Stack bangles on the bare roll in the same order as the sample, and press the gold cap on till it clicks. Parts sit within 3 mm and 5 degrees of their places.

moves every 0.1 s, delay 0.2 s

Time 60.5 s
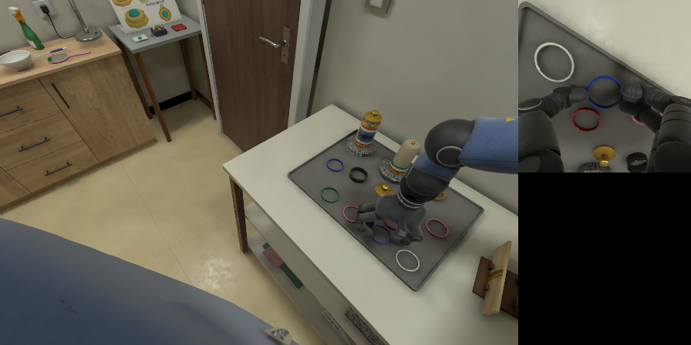C550 R588669334500600500409500542048t500463661i515534660m485534660e662531276

R515462532500503499500t500507497i500495499m500495499
R519465538499504499500
R520468541499504499500t500508497i500494498m500493498e491482506
R522470542500504499500e489485509
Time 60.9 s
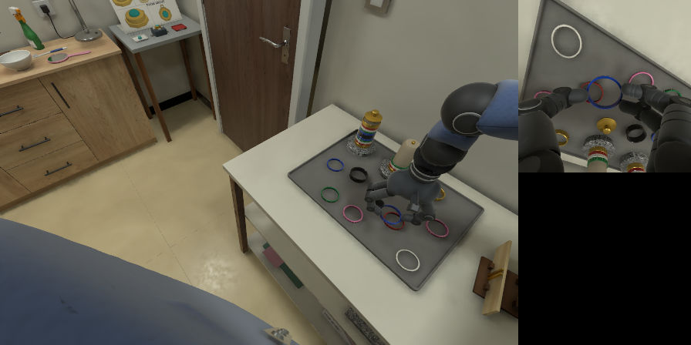C550 R594654344501600500411501545048t500463661i515534660m485534660e661521274

R522472543500504499500t500509497i500493498e488487511
R522475543500504499500e486490514
R522476544500504499500t500510496i500492497m500492497e485492516
R523478545500504499500e483495519
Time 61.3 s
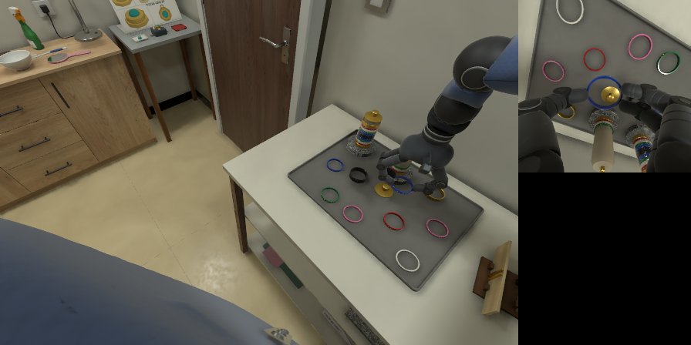C550 R603642361501600499413501550048t500463661i515534660m485534660e656514277

R523480546500504499500e481497522
R523484546500504498500t500511495i500491497m500491497e479500524
R523488544e478502525
R518494536501502499500e481504522
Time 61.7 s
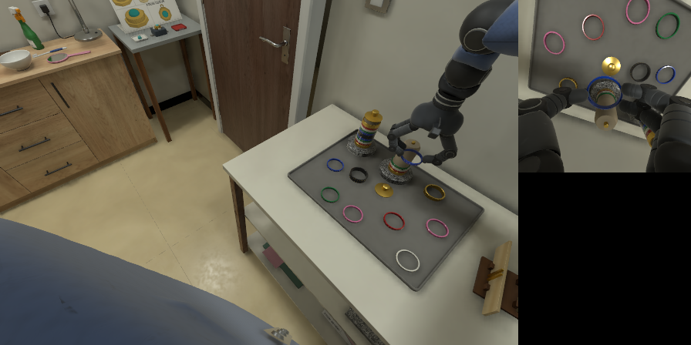C550 R613634380501600498416502555048t500463661i515534660m485534660e649510285

R512498526501501499500e486507517
R506500513
R502500504
hold
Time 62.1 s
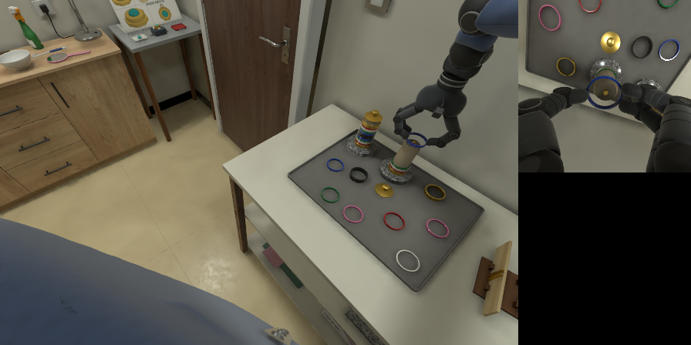C550 R621632394502600498418503557048t500463661i515534660m485534660e642511293

hold
R497503500
R497507501
R497511501
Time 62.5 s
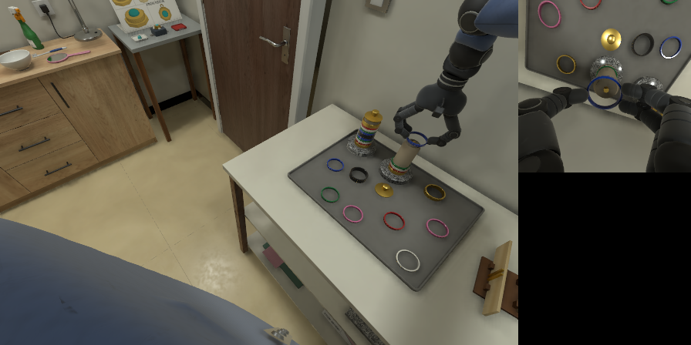C550 R621632394502600498418503557048t500463661i515534660m485534660e641511294

R498513500
R499517500
R499520500
R498527499
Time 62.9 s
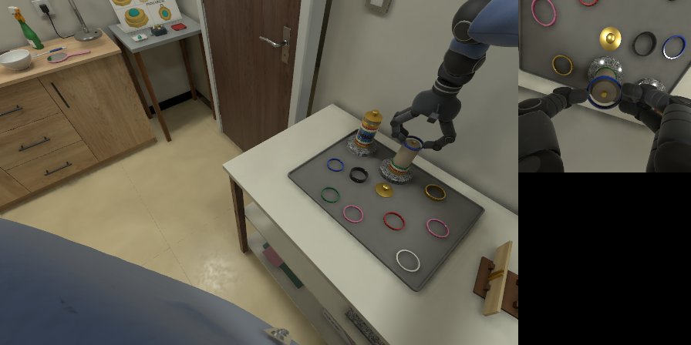C550 R621638394502600498418503557048t500463661i515534660m485534660e641514295

R498532499e499523509
R498532500e499520507
R498527500t500509497i500493498m500493498
R499519500t500503499i500498499m500498499
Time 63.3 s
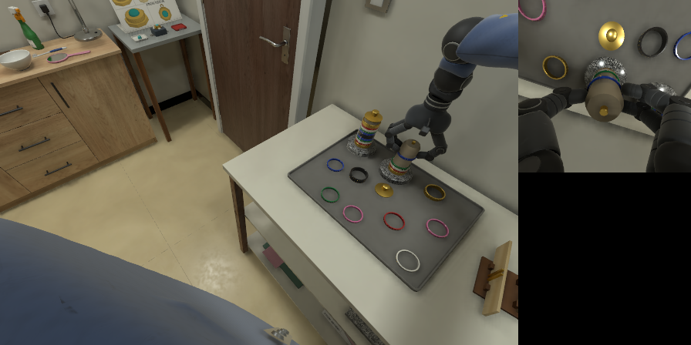C550 R621650395502600498418503557048t500463661i515534660m485534660e642522297

R499512500t500499501i500501500m500501500
R499505500t500498503i500503502m500503503
Rt500497505i500504505m500503505
Rt500493509i500505507m500504507
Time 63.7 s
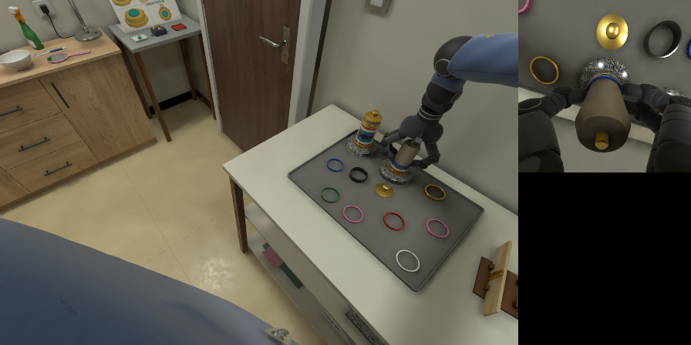C550 R621658395502600498418503557049t500462661i515534660m485534660e642527298

R499499499t500492508i500504507m500504507
Rt500498503i500503505
Rt500502498
R498497500t500502498i500502503m500502503
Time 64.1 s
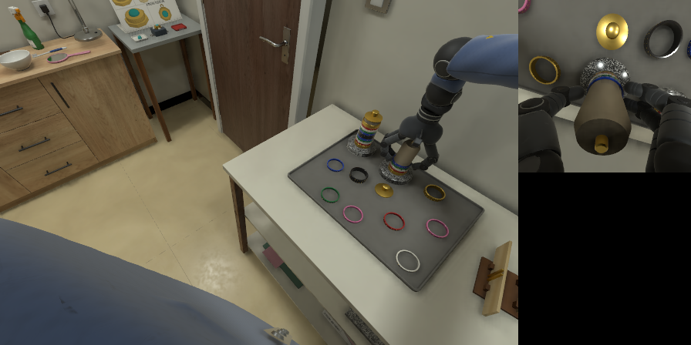C550 R621658394502600498418503557063t500454671i515541668m485540669e642528298

R498490500t500500502i500502504m500503504
R497483498m500502503
R492482490
R484488481t500499500
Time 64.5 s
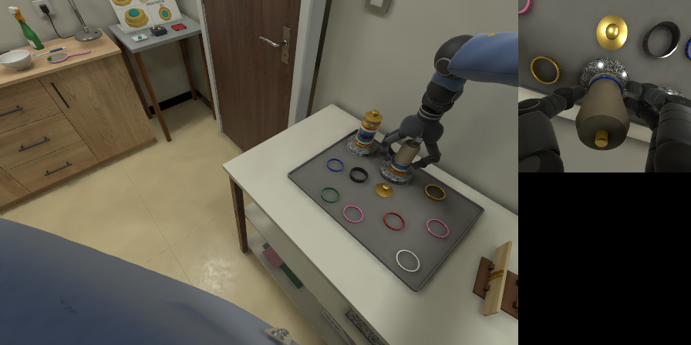C550 R621656394502600498418503557065t500456671i515544673m485544673e642527298

R472497477t500499500e505497494
R462504479t500500499i500499499m500499499e500500500
R455510489t500501499
R453514500500500501500i500499499
